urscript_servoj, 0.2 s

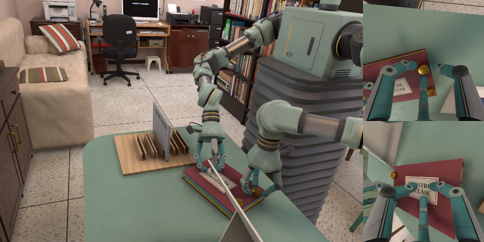R joints 62 6 -88 80 -131 49 -12, 507 189 53, 18 65 -74, -19 -71 -67, 30, tips 0 -23 146, 20 11 147, -20 12 146. L joints 56 58 -74 112 -143 102 145, 418 309 50, 0 0 -100, -56 83 0, 34, tips 0 25 146, 21 -12 146, -22 -12 146. Torso joints 435. Base. Camera 860 791 567, -32 -83 -46, -94 33 7
servoj([1.0827, 0.1033, -1.5310, 1.3989, -2.2852, 0.8603, -0.2162]) # right
rq_move(201) # right
set_thumb([0.000, -0.023, 0.146]) # right
set_index([0.020, 0.011, 0.147]) # right
set_middle([-0.020, 0.012, 0.146]) # right
servoj([0.9832, 1.0087, -1.2928, 1.9601, -2.4947, 1.7844, 2.5385]) # left
rq_move(194) # left
set_thumb([0.000, 0.025, 0.146]) # left
set_index([0.021, -0.012, 0.146]) # left
set_middle([-0.022, -0.012, 0.146]) # left
set_torso([0.435])
set_base([0.000, 0.000, 0.0000])

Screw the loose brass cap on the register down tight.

servoj([1.0763, 0.1006, -1.5356, 1.3874, -2.2820, 0.8579, -0.2227]) # right
rq_move(183) # right
set_index([0.022, 0.016, 0.148]) # right
set_middle([-0.025, 0.021, 0.149]) # right
servoj([0.9426, 1.0009, -1.2423, 1.9532, -2.5185, 1.8105, 2.7648]) # left
set_index([0.022, -0.012, 0.146]) # left
set_middle([-0.021, -0.012, 0.146]) # left
